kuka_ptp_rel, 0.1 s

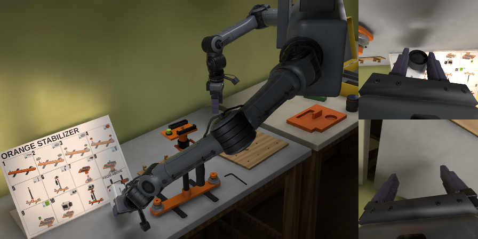R joints 71 61 -90 113 -78 -15 140, 395 -309 104, 0 0 -100, 0 100 0, 94. L joints 69 64 -108 72 -12 22 55, 585 434 65, 53 -46 -72, 76 63 15, 41. Torso joints 515. Base. Camera 38 1618 1049, 24 -86 -46, -97 -24 -6

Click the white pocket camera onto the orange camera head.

L: PTP_REL {A1 -0.97, A2 0.22, A3 -1.35, A4 0.71, A5 5.96, A6 -1.16, A7 -6.19}
L: GRIP(31.3)
